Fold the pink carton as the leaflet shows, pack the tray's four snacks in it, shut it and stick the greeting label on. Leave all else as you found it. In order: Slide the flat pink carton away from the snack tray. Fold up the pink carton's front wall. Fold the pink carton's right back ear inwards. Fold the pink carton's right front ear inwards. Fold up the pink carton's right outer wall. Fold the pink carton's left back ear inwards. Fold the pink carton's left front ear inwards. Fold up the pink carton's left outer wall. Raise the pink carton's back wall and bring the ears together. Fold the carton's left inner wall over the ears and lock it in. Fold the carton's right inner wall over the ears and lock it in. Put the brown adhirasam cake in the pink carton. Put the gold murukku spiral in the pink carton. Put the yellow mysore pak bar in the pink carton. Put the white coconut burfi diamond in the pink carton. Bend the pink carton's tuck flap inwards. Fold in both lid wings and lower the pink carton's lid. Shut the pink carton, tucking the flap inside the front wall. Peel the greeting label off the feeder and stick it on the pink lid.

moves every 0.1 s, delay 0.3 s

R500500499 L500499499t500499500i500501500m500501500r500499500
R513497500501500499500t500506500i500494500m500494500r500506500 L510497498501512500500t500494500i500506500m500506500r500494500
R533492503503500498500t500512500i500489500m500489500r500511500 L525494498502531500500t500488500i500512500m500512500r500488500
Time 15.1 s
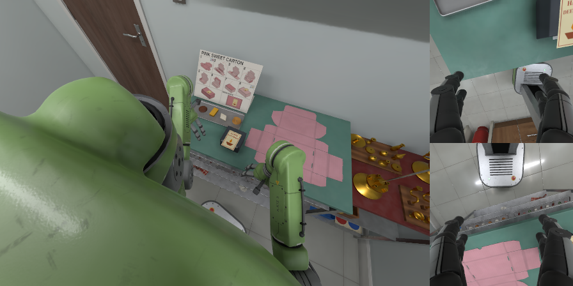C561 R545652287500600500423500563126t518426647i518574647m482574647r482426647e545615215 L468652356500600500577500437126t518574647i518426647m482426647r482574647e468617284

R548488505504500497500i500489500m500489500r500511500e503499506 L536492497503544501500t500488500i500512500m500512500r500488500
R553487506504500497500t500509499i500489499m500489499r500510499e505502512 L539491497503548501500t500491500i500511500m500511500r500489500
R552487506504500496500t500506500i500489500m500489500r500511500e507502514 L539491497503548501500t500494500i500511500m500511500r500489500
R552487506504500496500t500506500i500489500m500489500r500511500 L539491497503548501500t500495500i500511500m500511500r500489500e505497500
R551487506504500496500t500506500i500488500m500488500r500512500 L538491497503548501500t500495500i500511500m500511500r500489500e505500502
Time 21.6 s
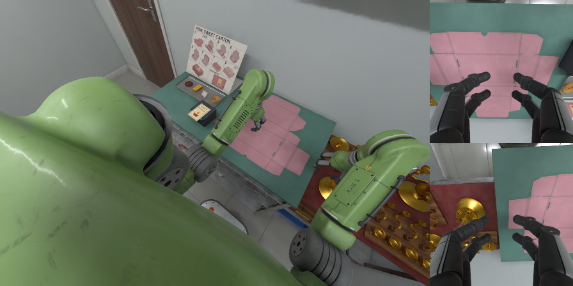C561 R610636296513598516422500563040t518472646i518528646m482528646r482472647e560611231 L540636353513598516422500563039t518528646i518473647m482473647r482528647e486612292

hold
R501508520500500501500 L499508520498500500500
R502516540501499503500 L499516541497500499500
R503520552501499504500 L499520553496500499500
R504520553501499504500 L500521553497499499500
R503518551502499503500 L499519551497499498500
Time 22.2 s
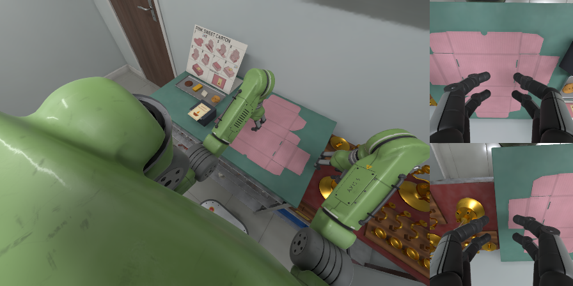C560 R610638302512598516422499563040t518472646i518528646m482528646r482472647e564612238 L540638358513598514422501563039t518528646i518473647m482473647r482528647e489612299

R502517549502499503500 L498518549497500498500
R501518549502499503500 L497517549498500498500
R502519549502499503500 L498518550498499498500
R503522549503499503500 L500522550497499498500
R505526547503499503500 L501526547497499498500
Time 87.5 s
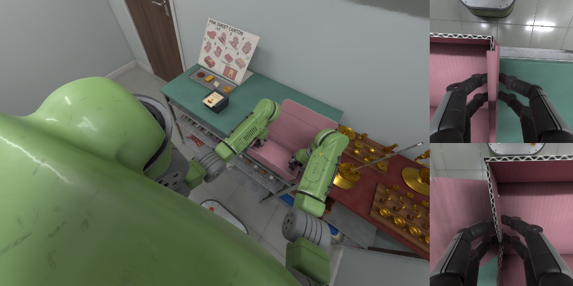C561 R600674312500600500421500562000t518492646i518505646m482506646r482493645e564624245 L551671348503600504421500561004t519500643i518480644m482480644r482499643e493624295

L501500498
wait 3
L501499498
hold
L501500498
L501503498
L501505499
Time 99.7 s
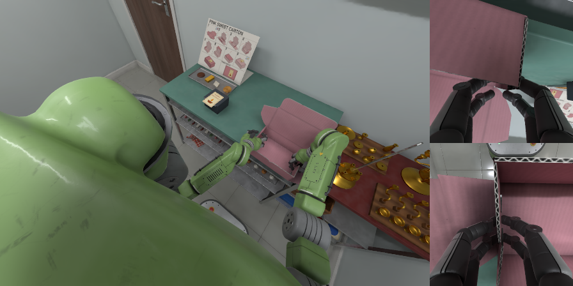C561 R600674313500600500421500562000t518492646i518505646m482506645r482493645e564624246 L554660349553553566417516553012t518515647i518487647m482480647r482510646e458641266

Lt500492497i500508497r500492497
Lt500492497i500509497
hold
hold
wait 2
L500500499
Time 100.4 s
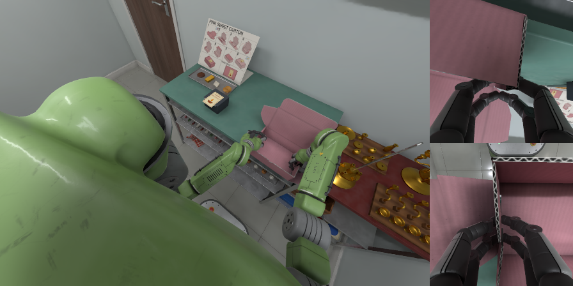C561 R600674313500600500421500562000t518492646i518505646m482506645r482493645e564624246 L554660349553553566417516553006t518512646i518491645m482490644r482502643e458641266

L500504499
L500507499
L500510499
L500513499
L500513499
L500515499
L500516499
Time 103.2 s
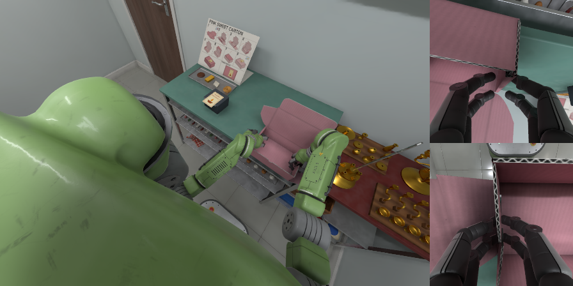C561 R600674313500600500421500562000t518492646i518505646m482506645r482493645e564624246 L554661348545571554417511555024t518520646i518481646m482479645r482517646e466639272

L500500500486503514500
L500501499486503514500r500501500
L501501499486503514500
L500501499486503514500
L500501499486503513500
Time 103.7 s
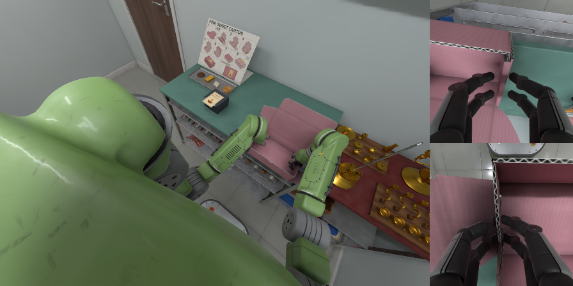C561 R600674312501600500421500562000t518492646i518505646m482506645r482493645e564624245 L554662347528591532418505558025t519520646i518480646m482480646r482520647e481634283

L500501499486503513500
L500502499487503513500
L500507499492502508500
L500513500497501503500
L499517499
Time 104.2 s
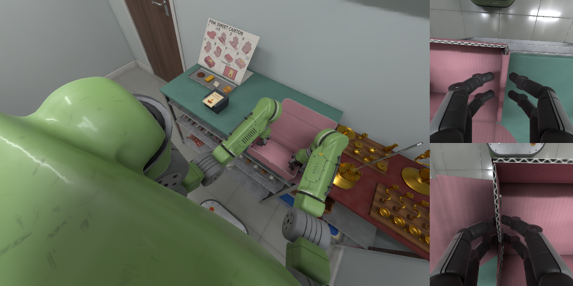C561 R600674312501600500421500562000t518492646i518505646m482506645r482493645e564624245 L553663346506600507421500562025t519520646i518480646m482480646r482521646e493624294

L499516499
L499511499
Rt499516492i501478488m501475486r501527484
Ri501478488m501475486r501527484
Ri501478488m501475486r501527484 Lt500498500i500502500m500502500r500498500
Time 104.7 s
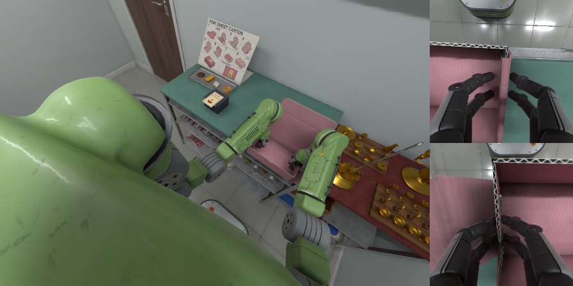C561 R600674312501600500421500562000t518492646i518505646m482506645r482493645e564624245 L553670346503600504422500562025t519520646i518480646m482480646r482521646e494626295

Rt500516492i501478488m501475486r501527484 Lt500496500i500504500m500504500r500495500
Ri501478488m501475486r501527484 Lm500504500
Ri501478488m501475486r501527484 Lt500496500i500504500m500504500r500495500
Ri501478488m501475486r501527484 Lt500496500i500504500m500505500r500495500
Ri501478488m501475486r501527484 Lt500496500i500504500r500495500
Ri501478488m501475486r501527484 Lt500496500i500504500m500505500r500495500
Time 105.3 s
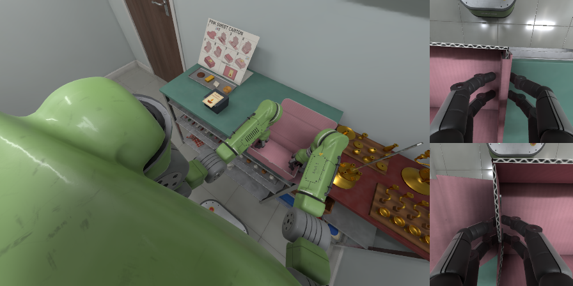C561 R600674312500600500421500562000t518492646i518505646m482506646r482493645e564624245 L553670346503600504422500562016t519516646i518484646m482484646r482516646e494626295

Ri501478488m501475486r501527484 Lt500501500i500504500m500505500r500495500
Ri501478488m501475486r501527484 Li500504500m500505500r500500499
Ri501478488m501475486r501527484 Li500505500m500501500r500501500
Ri501478487m501475485r501527484 Li500505500m500500499
Li500505500m500499500
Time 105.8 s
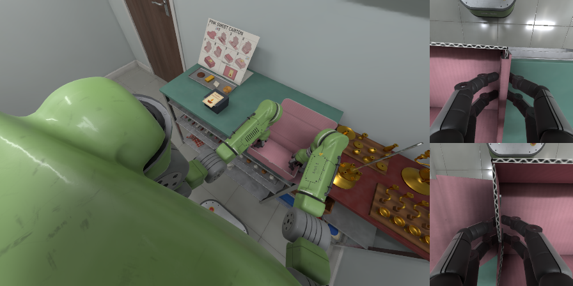C561 R600674312501600500421500562000t518492646i518505646m482506646r482493645e564624245 L553670346504600504422500562010t519515647i518489647m482489647r482513647e494626295

Lt500492497i500511495m500513495r500487495
Lt500483493i500523487m500525488r500475488
Lt500477488i500531479m500533480r500466480
L500499500m500531481
hold
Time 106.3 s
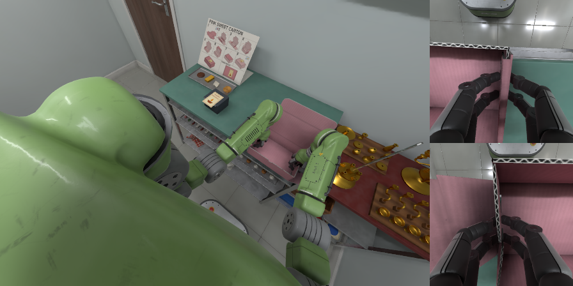C561 R600674312500600500421500562000t518492646i518505646m482506645r482493645e564624245 L553671346503600504422500562003t519512646i518493646m482492646r482511646e494626295

Li500529481
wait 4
Rt500508496i501488494m501486493r501514493
Rt500501500i500499500m500499500r500501500
Rt500499500i500501500m500501500r500499500
Rt500499500i500502500m500501500r500499500
Rt500498500m500502500r500499500
Rt500498500i500502500m500502500r500498500
Rt500496500i500503500m500503500r500497500
hold
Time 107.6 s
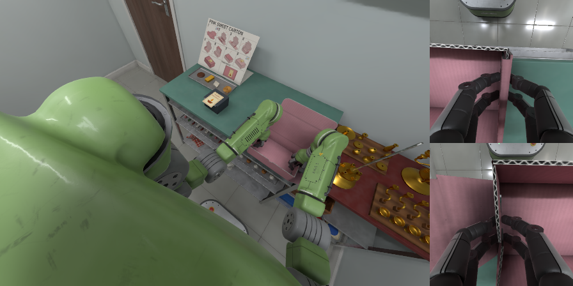C561 R600674312500600500421500562002t518489646i518508647m482509646r482490646e564624245 L553670346504600504422500562003t519512645i518493646m482492646r482511646e494626295

Rt500496500r500499500
Rt500496500
hold
hold
Rt500497501
hold
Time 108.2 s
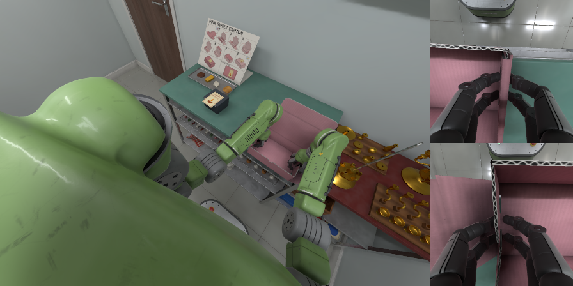C561 R600674312500600500421500562007t518487645i518510647m482511646r482488646e564624245 L553670346504600504422500562003t519512645i518493646m482492646r482511646e494626295

hold
hold
R501489497500502500500t500497502
R502478495500505500500
R502465494t500500501
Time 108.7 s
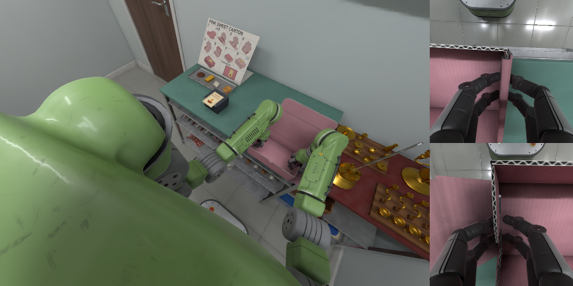C561 R600674312500600500421500562008t518486645i518510647m482511646r482488646e564624245 L553670346504600504422500562003t519512645i518493646m482492646r482511646e494626295

R503456494t500499500i500505500m500504500r500497500
R506450492498500499500t500494499i500512499m500510500r500490500
R511452487497500497500t501487500i500517500m500516501r500485501
R522464477496500496500i500515500m500515501r500486501
R533479467496500496500
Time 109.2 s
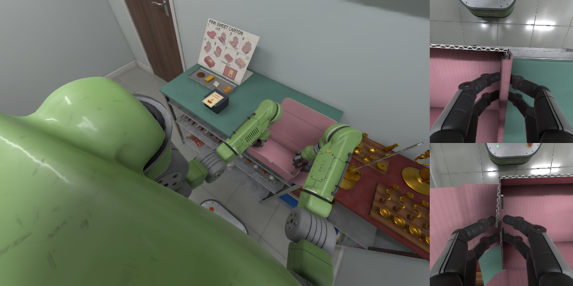C561 R602656309501600500424501565016t518482647i518514647m482514646r482486646e565616245 L553670346503600504422500562003t519512645i518493646m482492646r482511646e494626295

R540490463495500496500m500505500r500495500
R542495462495500496500 Li500528482m500531480
R541497462496500496500
R541498461
R540502462499500498500
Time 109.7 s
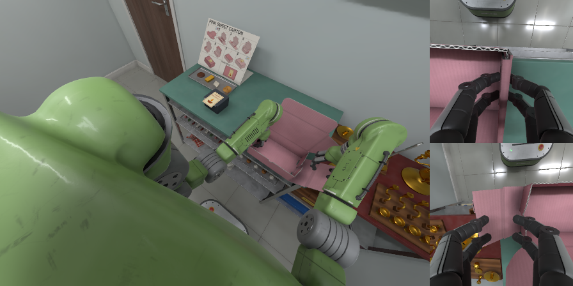C561 R617645296507600494424509565041t519471647i518529647m482529647r482472647e569607241 L553670346504600504422500562003t519512645i518493646m482492646r482511646e494626295

R538509464
R529525474e508501491 Le501501501
R518541485
R505551497
R497553504
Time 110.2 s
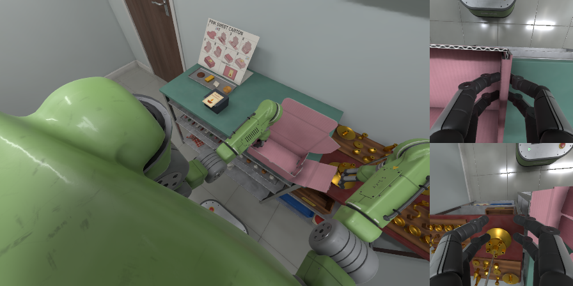C561 R639650276510599491425513564042t519471647i518529647m482529647r482471647e575609235 L553671346503600504422500562003t519512645i518493646m482492645r482511646e494626295

R490538507500500499500
R485520508
R479504513502500500500
R473496519504500502500
R469484525507500503500
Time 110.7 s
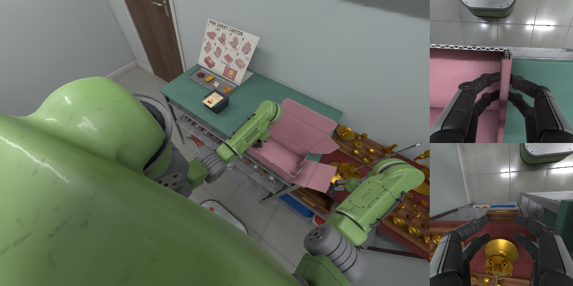C561 R639671277510599491425514564042t519471647i518529647m482529647r482471647e572618234 L553671346503600504422500562003t519512645i518493646m482492645r482511646e494627295

R467475527508500504500
R466470528507500504500
R467472527505500504500
R468478526503500502500
R470484525
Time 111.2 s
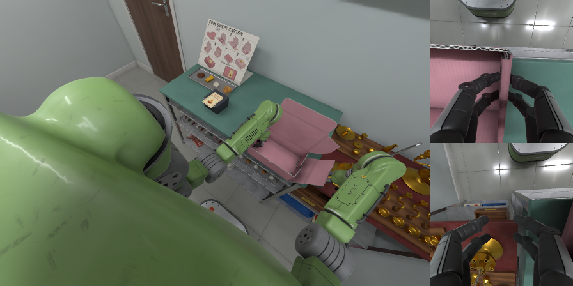C561 R623663290506600501424503565042t519471647i518529647m482529647r482471647e567618234 L553671346503600504422500562003t519512645i518493646m482492645r482511646e494627295

R474489521
R478492518
R480494516
R480495516
R479498516i500506501 Li500527484
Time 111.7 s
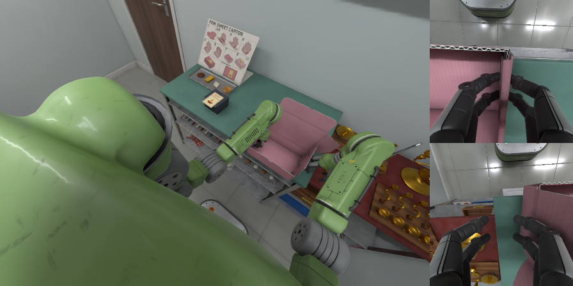C561 R609656301504600504424501565042t519471647i518529647m482529647r482471647e564615239 L553671346503600504422500562003t519512645i518493646m482492645r482511646e494627295

R480502515i500508501m500504500
R483508513i500508501
R487516510i500510502m500505501
R492524505i500511502m500505501
R496527501i500511502m500501500
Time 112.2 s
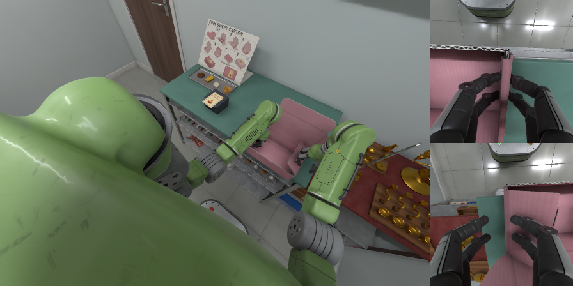C561 R600654309504600504424501565036t519471647i518523645m482526646r482471647e562615243 L553671347503600504422500562003t519513645i518494646m482493645r482512646e494627295

R502526497m500499500
R506523493501500500500
R508520491i500498500
R508516491i500495500m500498500
R506510494i500494499
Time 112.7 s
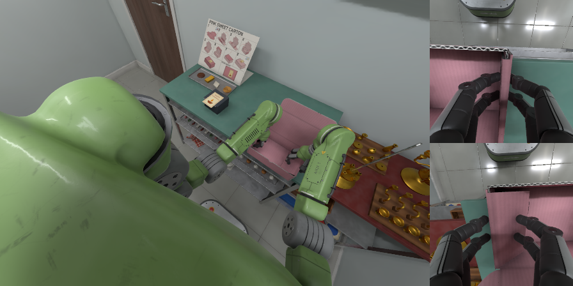C561 R598665311503600504424500565048t519471647i518535647m482530646r482471647e561621242 L553671346503600504422500562003t519512645i518493646m482493645r482512646e494627295

Rm500497500
R501500498
Rt500504500i500499500m500499500r500503500
R500500499t500506500i500500501m500501500r500505500
Rt500506500i500499500
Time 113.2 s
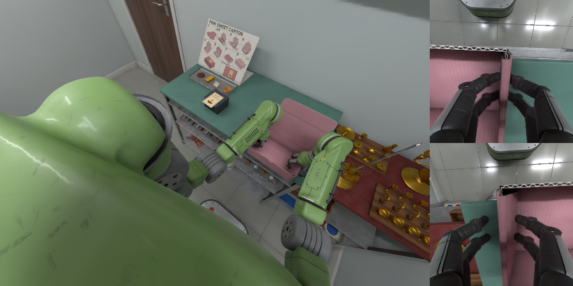C561 R600671309503600504424500565044t519471647i518531647m482530647r482471647e561623240 L553671346503600504422500562003t519512645i518493646m482493645r482512646e494627295

Rt500506500i500499500r500505500
Rt500506500r500505500
Rt500506500i500499500r500505500
Rt500506500r500505500
Rt500506500r500505500
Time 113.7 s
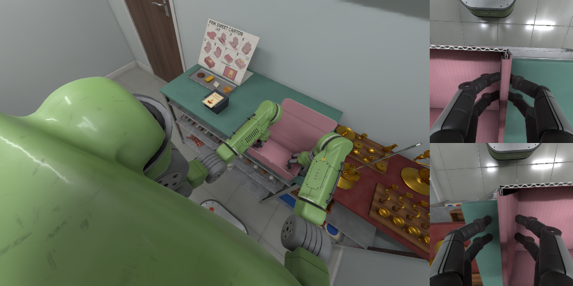C561 R600671309503600504424500565037t519478647i518532647m482532647r482477647e561623240 L553671346503600504422500562003t519512645i518493646m482493645r482512646e494627295

Rt500506500r500505500
Rt500506500r500505500
Rt500506500r500505500
Rt500506500r500505500
Rt500506500r500505500
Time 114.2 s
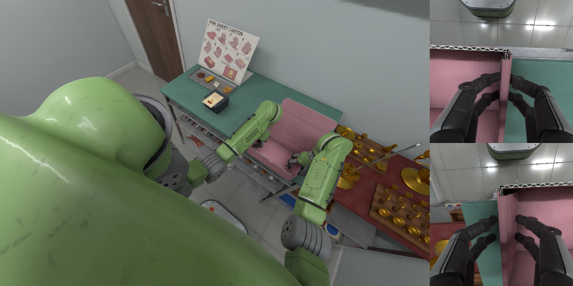C561 R600671309503600504424500565027t519489647i518532647m482532647r482484647e561623240 L553671346503600504422500562003t519512645i518493646m482493645r482512646e494627295

Rt500501499r500505500
Rr500505500 Li500527484r500467480
Rr500505500
Rt500505498i500495499m500496499r500504498
Rt500512495i500484496m500485496r500513493
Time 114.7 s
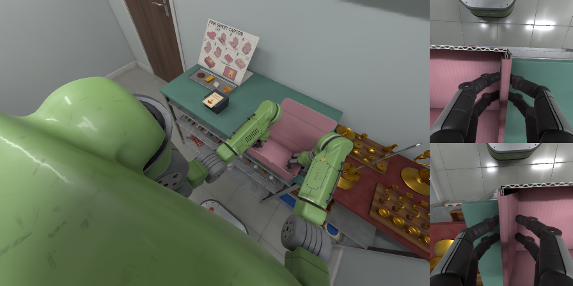C561 R601671309503600504424500565024t519492648i518532647m482533647r482491647e561623240 L553671346503600504422500562003t519512645i518493646m482493645r482512646e494627295

Rt500518491i500475492m500475493r500521487
Rt500519491i500472491m500473492r500523487
Rt500518491i500474492m500476493r500522487
R498499500i500476493
Rt500516491i500480493m500481494
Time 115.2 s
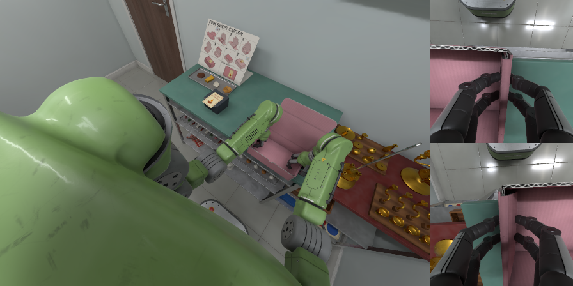C561 R601671309503600504424500565018t519494646i518529646m482529646r482495645e561623240 L553671346503600504422500562003t519512645i518493646m482493645r482512646e494627295

Rt500516492i500486495m500486495r500519489
R497499501
R496499502
hold
hold
hold
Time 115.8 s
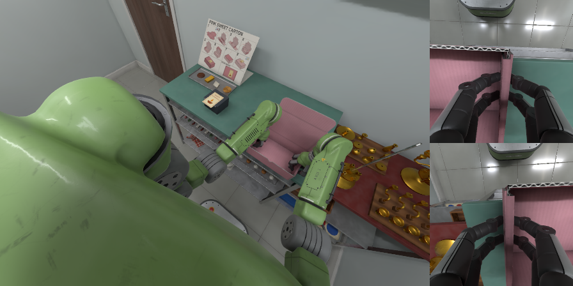C561 R601671309504600504424500565004t519499645i518519644m482520644r482499643e561623240 L553671347503600505422499562003t519513645i518494646m482493645r482512646e494627295

hold
Li500526485m500530481
R496499502
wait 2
R496500501
R496502501
R496505502
R496507501
R496510501
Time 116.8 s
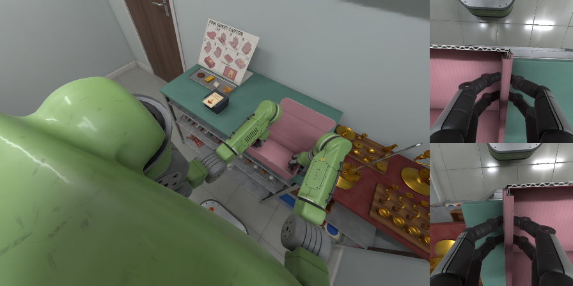C561 R601672309504600504424501565004t519499645i518519644m482519644r482499644e561624240 L553671347503600505422499562003t519513645i518494646m482493645r482512646e494627295

R496513501i500483494m500483494
R496515501
R496515501
R496515501499500501500
hold
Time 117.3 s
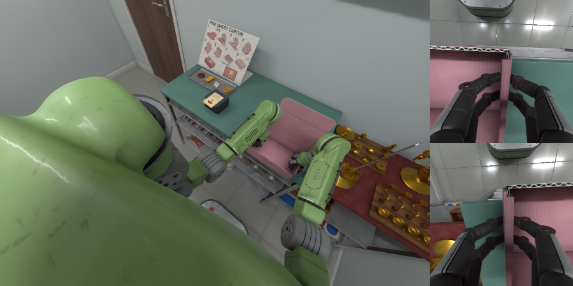C560 R602673310504600505424500565003t519499645i518519644m482519644r482500643e562624241 L553671348503600505422499562003t519513645i518494646m482493645r482512646e495627296

hold
R496502504 L500495502
R496491509 L496489508
R493490520 L491490519
R489491529 L487494526i500526485r500466478
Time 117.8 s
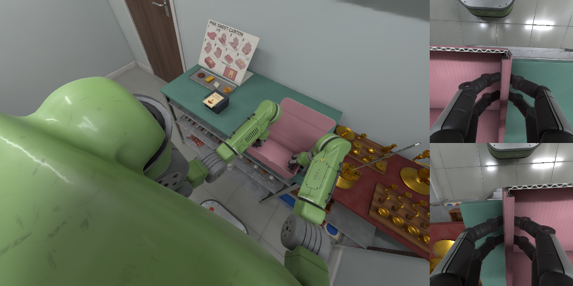C560 R601672310504600505424500565003t519499645i518519644m482519644r482500643e562624242 L553671348503600505422499562003t519513645i518494646m482493645r482512646e495627297

R485496532 L485497530
R485497533501499499500 L485498531500499500500
R486499533e500497515 L486499531e501489518
R487499533 L487499532
R487499533500500500500 L487499532
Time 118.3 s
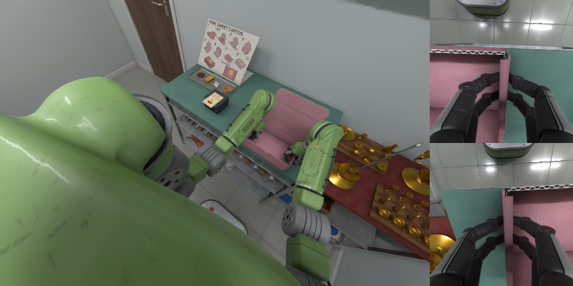C561 R596670323504600504424500564004t519499645i518519644m482520644r482500643e563620251 L546668361503600504421500562003t519512645i518493646m482493645r482512646e495624302

R487498533 L486499531
R486499532 L486499531
R486498532501499500500 L486499531501499499500
R486498532e499475528 L487499531e500497512
R488499531 L488500529e501491523
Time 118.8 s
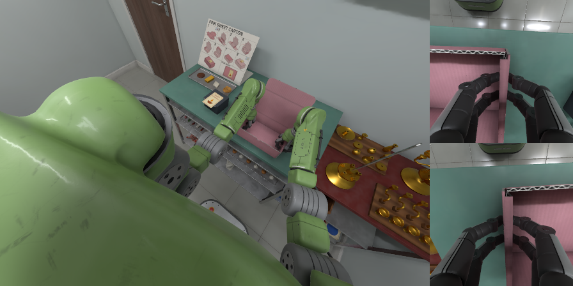C561 R588670342504600503423501564004t519500645i518519644m482520644r482500643e562614265 L539668379503600504421500561003t519512645i518493646m482493645r482512646e495619312

R491505522 L491504521500500500500
R495509512 L495509512
R498507504 L498507503
R499501500t500511494i500486495m500486495r500514493 Lt500484493i500520489m500524486r500474486
R498501498t500504498i500495499m500495499r500505498 L500499498t500495498i500507497m500509496r500490496
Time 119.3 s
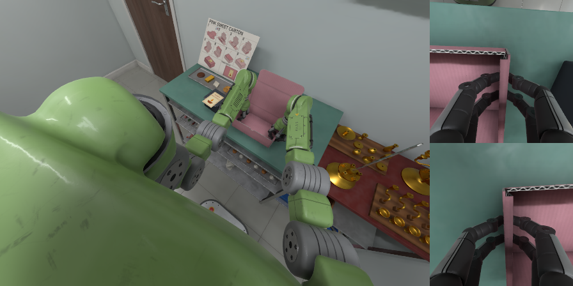C561 R584672354504600503422501563004t519500645i518519644m482520644r482500643e562604276 L534670391503600504420500560003t519512645i518493646m482493645r482512646e495615320

R497501499t500499500i500501500m500501500r500499500 Lt500501500i500499500m500499500r500500501
R497501500t500499500r500499500 L500499499t500501500i500499500m500499500r500501500
R496501501t500499499i500502500m500502500r500499499 L499499499t500501500i500498500m500498500r500501500
R496501501t500499499i500503500m500503500r500499499 Lt500501499i500498500m500498500r500501499
R497497500t500493500i500506501m500507501r500493500 L500497498t500505499i500493500m500493500r500504499
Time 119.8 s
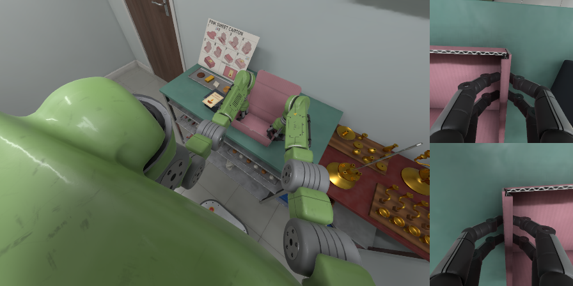C561 R583672355504600504423500563008t519497646i518520645m482521644r482498644e562604277 L534670391503600504420500560008t519515646i518491646m482491646r482515647e495615321

R498481499t500482500i500512501m500512501r500480501 L500483498t500509500i500487500m500488501r500508499
R499464498t500478500m500510502r500477502 L500468498t500511500i500488500m500488501r500508499
R500453497t500486500i500506501m500506501r500484502 L500458498t500505501r500505500
R502456495t500496501i500501501m500501501r500494502 L498458499t500500501r500501500
R509473491i500498501m500498500r500501501 L491473505t500496500i500498500
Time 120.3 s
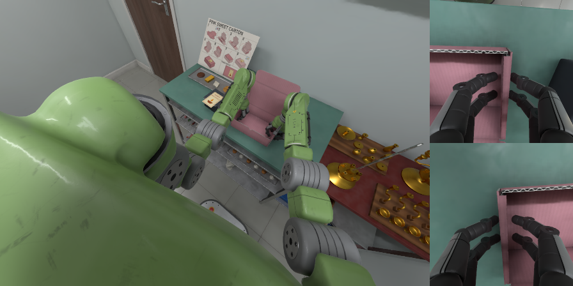C561 R581665356504600504423500563033t519481646i518530646m482531646r482482645e561602277 L533664391504600504420500560027t519524646i518481646m482481646r482522646e494613321

R516494486i500496500m500496500 L485493511t500497500
R513508488t500501500i500496500m500495500 L488508508
R505511495i500495500m500495500 L496512503
R500515498i500495500m500495500 L500515499
R500517498i500495500m500495500 L500516498
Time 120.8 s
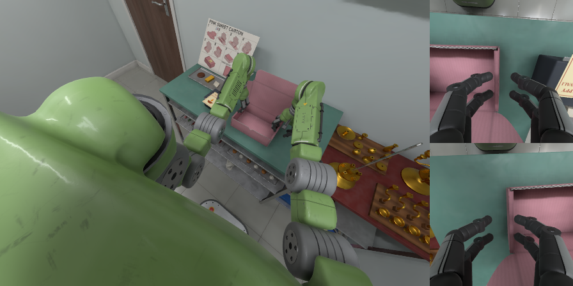C561 R586655353504600504423500563036t519477647i518529646m482530646r482477647e563600275 L529655395503600504420500560030t519523646i518477646m482477647r482523646e494608324

R501516497i500497501m500496500 L499512498
R502512496t500496500i500502502m500501500r500496500 L499508499t500504500i500495501m500495500r500504500
R501491498t500494500i500508503m500506501r500494500 L499491500t500506500i500491502m500492500r500506500
R499471500i500513503m500509501e499484501 L499473500i500489503m500491500e501496500
R498471500m500506501 L499471499i500494501m500496500
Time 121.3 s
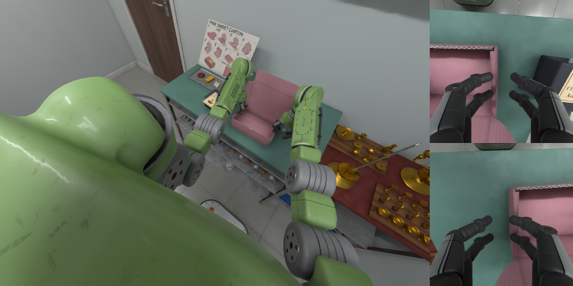C561 R586659353503600505423499563029t519475647i518520645m482523646r482476647e564602277 L529658396504600504420501560031t519525646i518477645m482476646r482524646e494610326

R498486497i500502500m500502500 Li500499500
L499495496i500502499m500501500
Rm500499500 Li500502500
hold
hold
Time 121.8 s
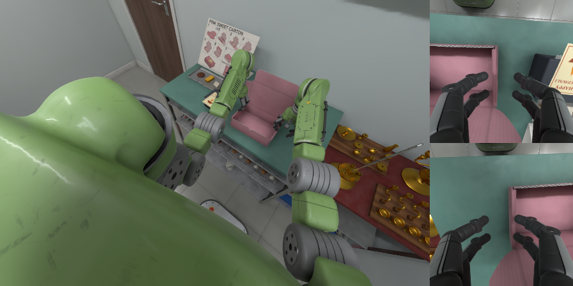C561 R586650352504600504423500563043t519471647i518530647m482530647r482471647e563598276 L529651395504600504420500560043t519529646i518470647m482470646r482529646e494609325

R501499498 L501499499
L501499498
hold
hold
R500499498
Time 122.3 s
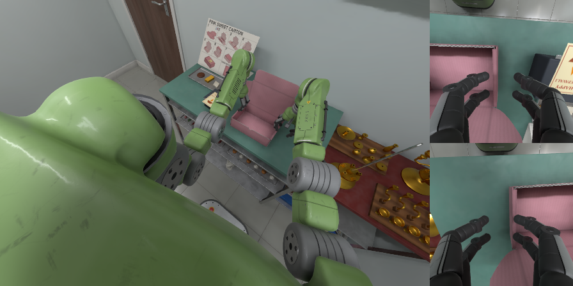C561 R586651352504600504423500563042t519471647i518530647m482529647r482471647e563598275 L529651394503600504420500560042t519529646i518471647m482471646r482529646e494608325

hold
L500499499t500503501i500498501m500498501r500502501
Lt500513504i500487503m500488503r500513504
Lt500527504i500472503m500473503r500529504
Lt500538501i500461500m500466501r500538501
Lt500532497i500468497m500466497r500533497
Li500479496
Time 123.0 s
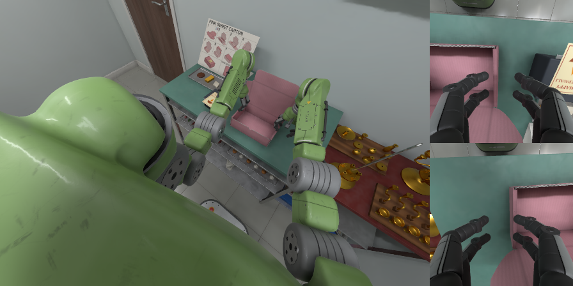C561 R586651352504600504423500563042t519471647i518530647m482529647r482471647e563598275 L529651395503600504420500560055t519536649i518465649m482465648r482535649e494608325

Lt500509497r500509497
hold
Lt500502499
hold
R500494498 L500494499t500499500
